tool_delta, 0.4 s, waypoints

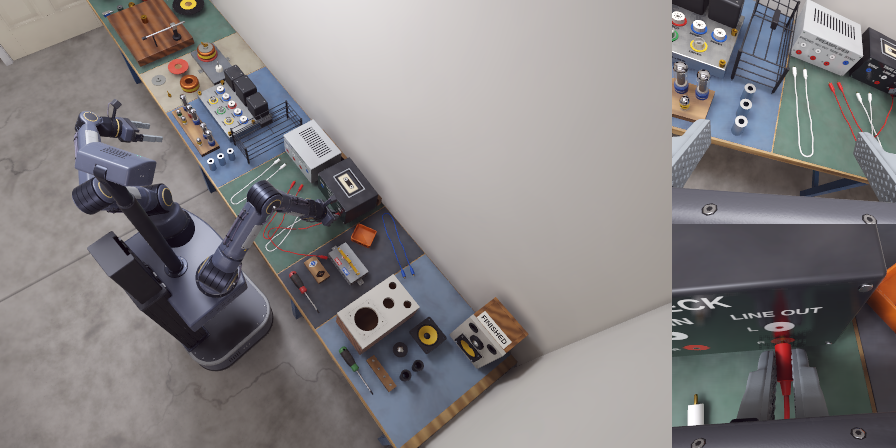R 67 1731 909, 51 80 32, 54 0 -84, 12. L -629 1391 1064, 72 61 35, 61 -31 -73, 110. Base. Camera 1779, 4 89 45, 100 -4 0

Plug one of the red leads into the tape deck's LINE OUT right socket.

R500500501500502500488 L501500501500500500500 B500500500
